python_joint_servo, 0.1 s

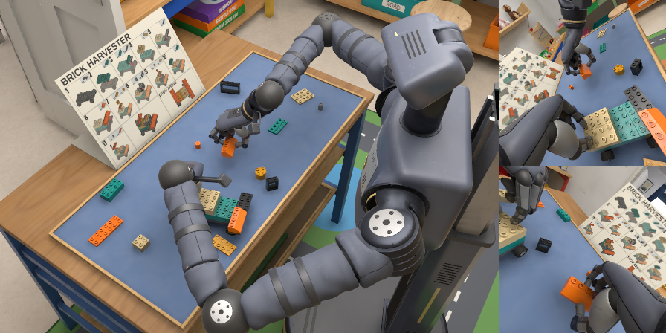R joints 78 50 -88 125 43 -78 77, 492 -151 814, 0 0 -100, 100 4 0, 16, tips 17 25 107, 17 68 108, 6 45 63, -10 43 56, -22 42 51. L joints 69 35 -68 97 88 -67 -24, 522 51 838, 1 0 -100, -18 98 0, 7, tips 15 -31 124, 16 -63 126, 7 -44 74, -10 -41 66, -21 -39 59. Torso joints 565. Base. Camera 191 772 1859, 17 -63 -76, -97 -25 0
right.servo_j([1.358, 0.875, -1.543, 2.189, 0.755, -1.363, 1.349])
right.gripper.move(0.016)
right.move_thumb(0.017, 0.025, 0.107)
right.move_index(0.017, 0.068, 0.108)
right.move_middle(0.006, 0.045, 0.063)
right.move_ring(-0.010, 0.043, 0.056)
right.move_little(-0.022, 0.042, 0.051)
left.servo_j([1.202, 0.615, -1.178, 1.695, 1.536, -1.173, -0.426])
left.gripper.move(0.007)
left.move_thumb(0.015, -0.031, 0.124)
left.move_index(0.016, -0.063, 0.126)
left.move_middle(0.007, -0.044, 0.074)
left.move_ring(-0.010, -0.041, 0.066)
left.move_little(-0.021, -0.039, 0.059)
torso.move(0.565)
base.move(0.000, 0.000, 0.000)

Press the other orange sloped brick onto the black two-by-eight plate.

right.servo_j([1.359, 0.717, -1.526, 2.235, 0.753, -1.532, 1.482])
right.gripper.move(0.000)
right.move_thumb(0.018, 0.038, 0.102)
right.move_index(0.019, 0.057, 0.104)
right.move_ring(-0.011, 0.043, 0.056)
right.move_little(-0.021, 0.041, 0.052)
left.servo_j([1.191, 0.617, -1.180, 1.690, 1.538, -1.167, -0.435])
left.gripper.move(0.011)
left.move_thumb(0.017, -0.027, 0.125)
left.move_index(0.015, -0.063, 0.125)
